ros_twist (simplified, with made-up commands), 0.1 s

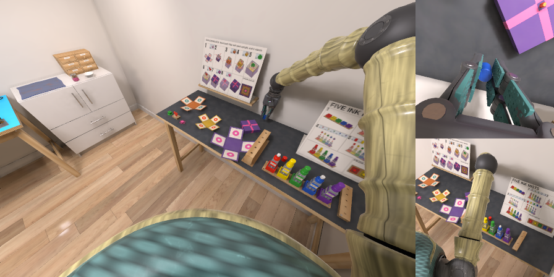R 931 -205 62, 1 0 -100, 45 89 1, 18. Camera 129 16 622, 67 14 -73, 21 -98 0

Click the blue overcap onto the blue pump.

twist: {linear: {x: -0.128, y: -0.051, z: 0.070}, angular: {x: 0.00, y: 0.00, z: 0.00}}
gripper: {position: 0.000}
